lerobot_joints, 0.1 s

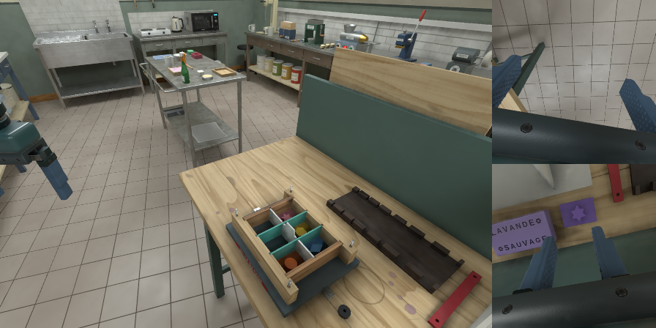R joints 103 79 -110 54 -78 95 -145, 367 -645 211, -10 16 -98, 88 48 -1, 39. L joints 133 68 -125 104 -74 92 -149, 421 371 316, 1 0 -100, 0 100 0, 110. Torso joints 510. Base. Head 0 36. Camera 117 0 594, 81 0 -59, 0 -100 0
{"right_j1.pos": 102.6, "right_j2.pos": 79.1, "right_j3.pos": -109.6, "right_j4.pos": 53.9, "right_j5.pos": -78.1, "right_j6.pos": 94.7, "right_j7.pos": -144.7, "right_grip.pos": 36, "left_j1.pos": 132.9, "left_j2.pos": 68.0, "left_j3.pos": -124.7, "left_j4.pos": 103.7, "left_j5.pos": -74.4, "left_j6.pos": 91.8, "left_j7.pos": -148.6, "left_grip.pos": 100, "t1.pos": 510.5, "forward.pos": 0.0, "left.pos": 0.0, "turn_left.pos": 0.0, "pan.pos": -0.1, "tilt.pos": 36.0}

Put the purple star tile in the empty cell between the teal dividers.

{"right_j1.pos": 94.8, "right_j2.pos": 78.1, "right_j3.pos": -110.8, "right_j4.pos": 52.8, "right_j5.pos": -73.7, "right_j6.pos": 86.9, "right_j7.pos": -146.1, "right_grip.pos": 36, "left_j1.pos": 132.9, "left_j2.pos": 68.0, "left_j3.pos": -124.7, "left_j4.pos": 103.7, "left_j5.pos": -74.4, "left_j6.pos": 91.8, "left_j7.pos": -148.6, "left_grip.pos": 100, "t1.pos": 510.5, "forward.pos": -0.2, "left.pos": -0.1, "turn_left.pos": 0.0, "pan.pos": -0.1, "tilt.pos": 35.9}
